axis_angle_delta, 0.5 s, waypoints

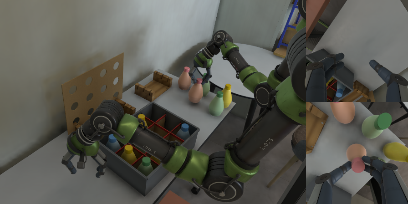R 454 -410 144, 0 0 -100, -84 -55 1, 21, tips 0 -19 145, 12 19 146, -12 19 146. L 559 339 186, 0 0 -100, 87 49 0, 60, tips 0 39 146, 12 -38 147, -12 -38 146. Base. Camera 170 751 898, 32 -72 -62, -88 -47 8

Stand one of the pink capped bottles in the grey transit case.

right position: -0.6 5.1 12.0; rotation: 0.05 -0.04 1.00 4.9; gripper: 0.6; thumb: 0.0 1.1 -0.4; index: 0.0 -1.0 -0.3; middle: 0.0 -0.9 -0.3
left position: 0.0 0.0 0.0; gripper: 6.0; thumb: 0.0 0.0 0.0; index: 0.0 0.1 0.1; middle: 0.0 0.0 0.1
base: 0.0 0.0 0.0
